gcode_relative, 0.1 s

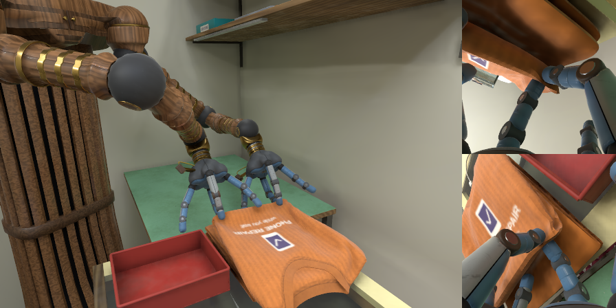R 556 81 970, 59 -41 -69, -41 58 -70, 2, tips 0 -1 177, 115 0 177, 0 20 176, -115 0 177. L 671 246 968, 59 -41 -70, -42 58 -70, 2, tips 0 19 176, 116 0 177, 0 -3 178, -123 0 175. Base. Camera 970 -569 1377, -48 83 -28, 87 49 -3

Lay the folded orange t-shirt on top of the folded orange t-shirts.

T1 G91 G1 X0.0 Y0.0 Z0.0 A0.0 B0.0 C0.0 S0.0
T2 G91 G1 X0.3 Y-0.3 Z0.0 A0.0 B0.0 C0.0 S0.0
